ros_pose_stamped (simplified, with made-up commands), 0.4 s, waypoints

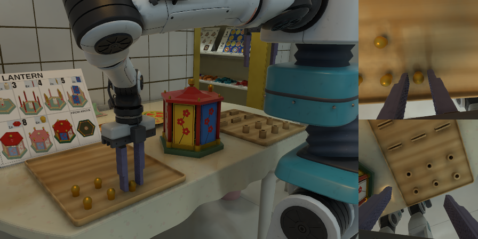R 368 -289 288, 0 0 -100, -56 -83 0, 100. L 341 360 28, 0 0 -100, 0 -100 0, 36. Base. Camera -203 745 391, 67 -69 -28, -71 -70 1
right_pose: {position: {x: 0.3682, y: -0.2891, z: 0.2885}, orientation: {x: 0.956, y: -0.295, z: -0.001, w: 0.001}}
right_gripper: {position: 0.0996}
left_pose: {position: {x: 0.3408, y: 0.3600, z: 0.0283}, orientation: {x: -1.000, y: -0.001, z: 0.001, w: 0.001}}
left_gripper: {position: 0.0355}
base: {forward: 0.0000, left: 0.0000, turn_left: 0.000}

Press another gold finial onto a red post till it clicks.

right_pose: {position: {x: 0.3679, y: -0.2891, z: 0.2886}, orientation: {x: 0.955, y: -0.295, z: -0.001, w: 0.001}}
left_pose: {position: {x: 0.3403, y: 0.3598, z: 0.0259}, orientation: {x: -1.000, y: -0.001, z: 0.000, w: 0.000}}
left_gripper: {position: 0.0000}
